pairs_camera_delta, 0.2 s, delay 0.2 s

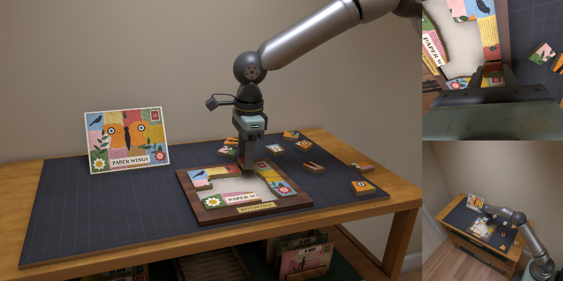R 86 44 881, -1 92 40, -20 -39 90, 43. Base. Camera 449, 1 -92 -40

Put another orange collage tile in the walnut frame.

position x=+0 y=+4 z=+3 rotation rx=+0.0 ry=-0.1 rz=-0.1 grip=-2 | base forward=+0 left=+0 turn_left=+0.0
